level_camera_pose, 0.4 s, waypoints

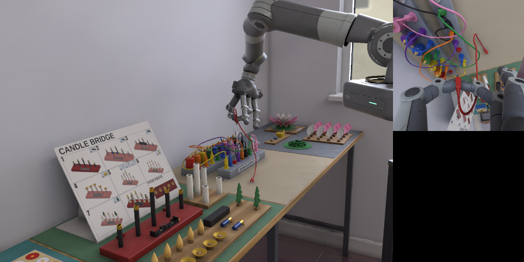R 152 351 1636, -32 91 -25, 53 -5 -85, 5, tips 0 -16 157, 30 95 176, 0 12 159, -30 105 172. Base. Camera 570, -1 23 97, 100 4 0
R538588659468591475553495415005t500500500i500500500m500500500r500500500 B500500500

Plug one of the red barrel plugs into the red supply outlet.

R534610654465590473553495415000t500519488m500470480r500503498
